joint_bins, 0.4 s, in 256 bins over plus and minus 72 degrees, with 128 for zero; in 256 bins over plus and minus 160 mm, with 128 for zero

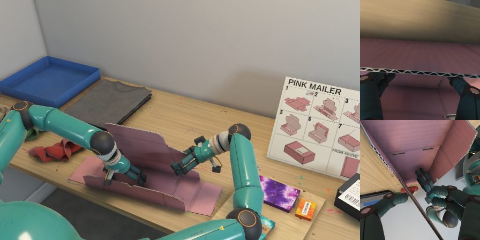R joints 98 64 -46 74 136 -89 -151, 555 -131 114, -29 79 -54, -96 -21 20, 43, tips 0 -30 129, 12 30 130, -12 29 130. L joints 124 51 -80 117 76 -87 11, 504 38 21, 37 1 -93, -11 99 -3, 103, tips 0 61 146, 12 -60 146, -12 -59 147. Torso joints 312. Base. Camera -271 -629 954, 71 41 -57, 47 -88 -4

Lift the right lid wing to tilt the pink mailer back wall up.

142 117 116 104 119 137 164 86 128 127 128 128 128 128 128 128 128 128 128 128 128 128 128 128 210 128 128 128 128 128 128 128 128 128 129 128 128 128
